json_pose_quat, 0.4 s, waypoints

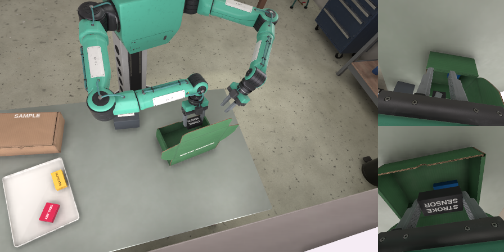R 589 -22 141, 25 -4 -97, 13 99 -1, 77. L 600 161 152, -5 -46 -88, 99 -12 1, 30. Base. Camera 976 -491 1058, -35 40 -85, 54 82 17
{"right": {"position": [0.589, -0.022, 0.141], "rotation": [0.128, 0.065, 0.990, -0.014], "gripper": 0.077}, "left": {"position": [0.600, 0.161, 0.152], "rotation": [0.162, 0.728, 0.642, -0.178], "gripper": 0.030}, "base": [0.000, 0.000, 0.000]}

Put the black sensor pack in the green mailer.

{"right": {"position": [0.592, -0.001, 0.052], "rotation": [0.128, 0.064, 0.990, -0.009], "gripper": 0.075}, "left": {"rotation": [0.162, 0.728, 0.642, -0.177]}}
